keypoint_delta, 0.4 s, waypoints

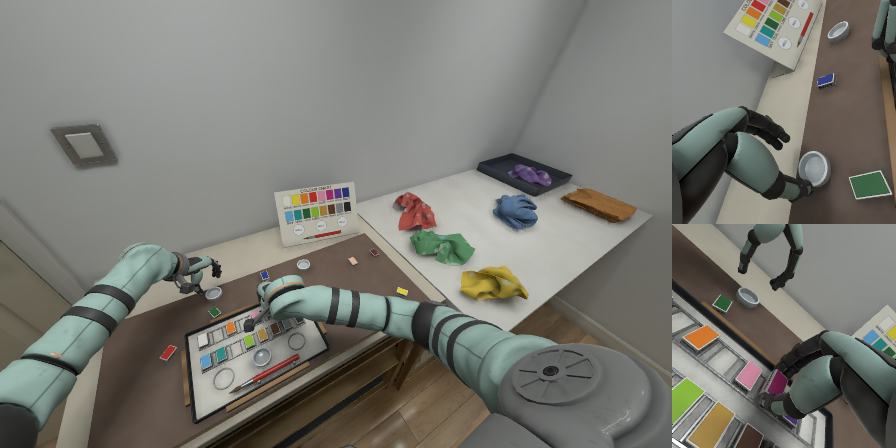R -161 577 365, -15 99 2, -49 -9 87, 27, tips 13 19 104, 18 58 106, 4 59 105. L -323 550 420, 0 100 0, -27 0 -96, 49, tips 12 -9 105, 18 -70 105, 4 -70 106. Base. Camera 627, 3 62 78, 100 -4 0

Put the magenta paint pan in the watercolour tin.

R504509499495499513510502488t501506499i500495499m500498500 L503527499498500495501500504t500503500i500498500m500498500 B500500500
